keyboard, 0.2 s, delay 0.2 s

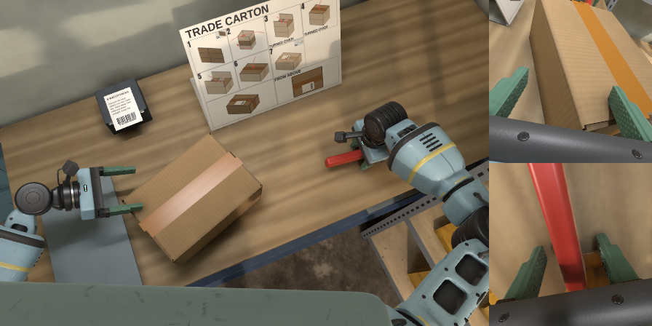R 311 947 367, 1 100 -1, -28 1 96, 58. L -273 848 247, 90 37 23, 31 -17 -93, 92. Base. Camera 967, -1 94 34, 100 1 0

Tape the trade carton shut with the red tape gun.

R> a6 r36 w1 x40 L> a10 r18 w5 k4 q3 j6 x41
